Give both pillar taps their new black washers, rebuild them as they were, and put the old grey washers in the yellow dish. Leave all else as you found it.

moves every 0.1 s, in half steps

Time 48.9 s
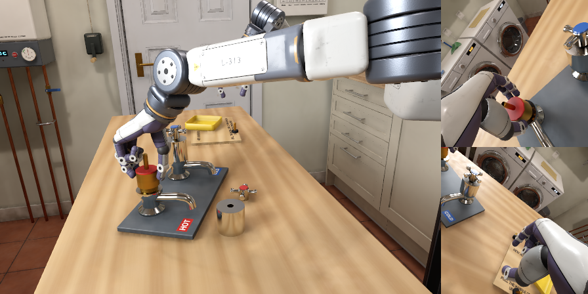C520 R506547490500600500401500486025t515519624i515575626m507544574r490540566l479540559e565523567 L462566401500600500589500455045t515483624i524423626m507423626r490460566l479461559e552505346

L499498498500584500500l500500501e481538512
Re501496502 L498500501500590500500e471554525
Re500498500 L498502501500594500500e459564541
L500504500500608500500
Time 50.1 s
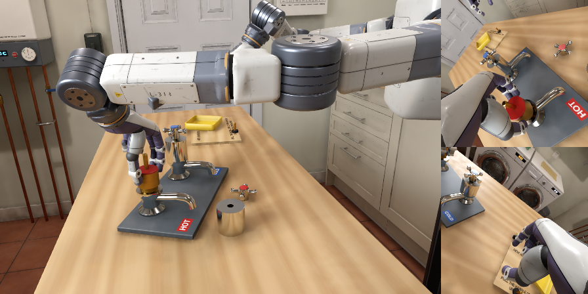C520 R506547490500600500401500486025t515519624i515575626m507544574r490540566l479540559e565522567 L462566401500600500468500405045t515484624i524423626m507423626r490460566l478461559e530517376

L498500501500498500500t500495501i500506500m500506500
L500500500500496500500t500495501
L502500499500494500500t500499500i500506500m500506500
L502500499500488500500t500501499i500501499m500506499
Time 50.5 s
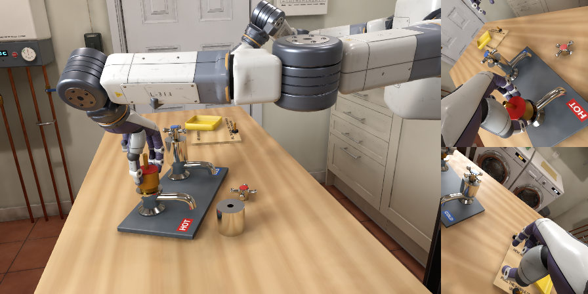C520 R506547490500600500401500486025t515519624i515575626m507544574r490540566l479540559e565522567 L462566401500600500470500405038t515482625i524428626m507429626r490460566l478461559e530517375

L500500500500464500500t501493499i499503499m500503499
L499500498500434500500t502484497i499506499m499505498r500499498l501500498
L499500496500406500500t502476495i499510498m499508497r500500497e574502389
L500500497501388502500t502475494i499511497m499510496r500500497l501500497
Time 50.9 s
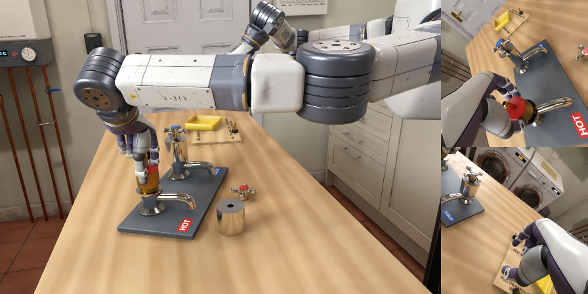C520 R506547490500600500401500486025t515519624i515575626m507544574r490540566l479540559e565523567 L462566401501600499507499400036t515480624i524429625m506430626r490460564l479460558e538519361

L500498500501388502500t502477494i498512497m500511496r500500497
L500498500501396502500t502478495r500500497l500500498
L500498500501404502500r500500497l500500498
L500498500501408502500r500500497l500500498e528476471
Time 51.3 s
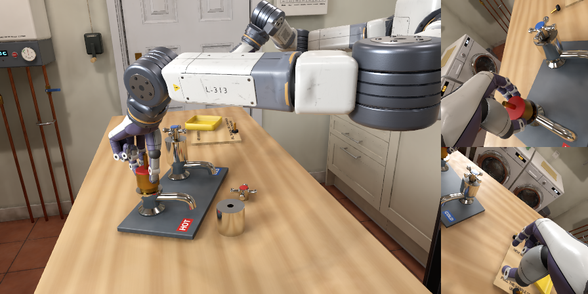C520 R506547490500600500401500486025t515519624i515575626m507544574r490540566l479540559e565523567 L462566401500600499569499428035t514479624i524429625m506429625r490460561l479460555e550516347

L500498500500410500500
L501500502500410500500r500499497l500499498
L501500502500406500500
L500500500500402500500
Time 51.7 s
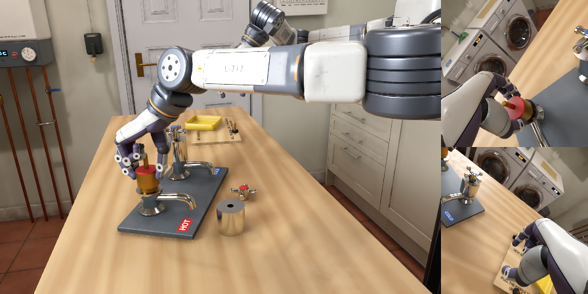C520 R506547490500600500401500486025t515519624i515575626m507544574r490540566l479540559e565523567 L462566401500600500598500479035t514479624i524429625m506429625r490459557l478460553e552513345

L500500500500392500500r500499499l500499498
L500500503500380500500
L500500503500372500500
L498500501500368500500r499499499
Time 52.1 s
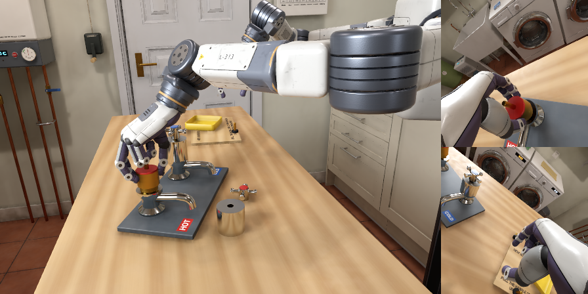C520 R506547490500600500401500486025t515519624i515575626m507544574r490540566l479540559e565523567 L462566401500600501585500552035t513479624i524429625m506429625r490458557l478459551e543514354

L500500503499368498500e429504602
L500500503499366498500
L500502503499368496500e438494617
Re500502500 L502502503499366496500t506478495r500499500e446472621
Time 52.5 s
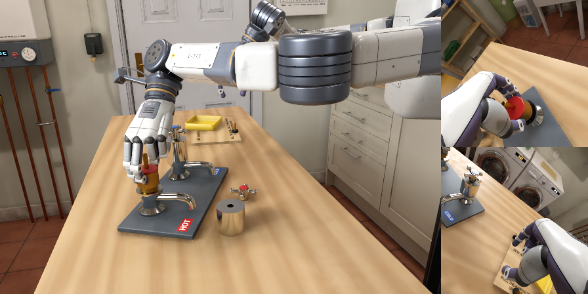C520 R506547490500600500401500486025t515519624i515575626m507544574r490540566l479540559e565522567 L462566400499600501516500599035t512479624i524429625m506429625r490458556l478459551e531515373

Re500502500 L502500503499374496500e458458620
L501500504499392498500e470472609
L500500503500422500500
L500500503502460499500
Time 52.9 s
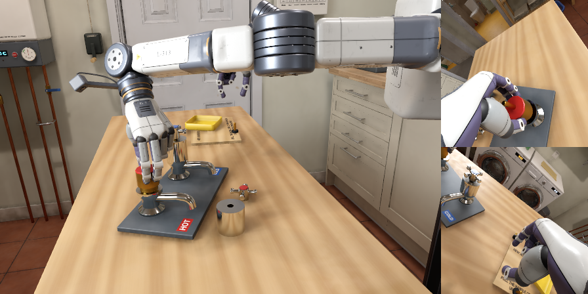C520 R506547491500600500401500486025t515519624i515575626m507544574r490540566l479540559e565523567 L462566400499600499447500585035t514479624i524429625m506429625r490457556l478459551e524509393

L500500503
hold
hold
L500500500500500500500
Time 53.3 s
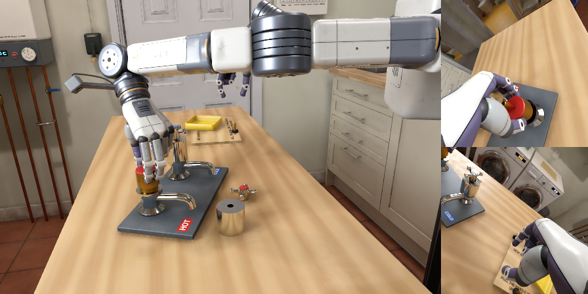C520 R506547490500600500401500486025t515519624i515575626m507544574r490540566l479540559e565523567 L462566400499600500443500582035t514479624i524429625m506429625r490457556l478459551e524510394

hold
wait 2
L498500501t504481496i499510498m500510497
L500500503503506498500t502492499i499504500m500504499
L500500503503534498500t500501500i500499500m500499500
